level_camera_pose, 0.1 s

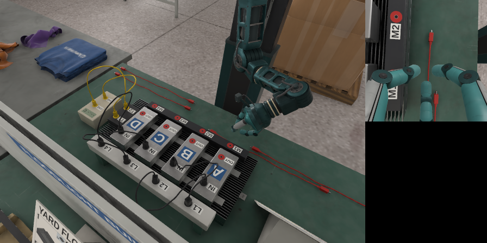R 227 641 556, -33 89 30, 85 15 51, 23, tips 0 -20 153, 17 10 152, -17 10 152. Base. Camera 769, 2 74 67, 100 -3 0
R557660389467589530585515551023t500500500i500500500m500500500 B500500500

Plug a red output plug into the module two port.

R555665399457578545574501568023i500501500
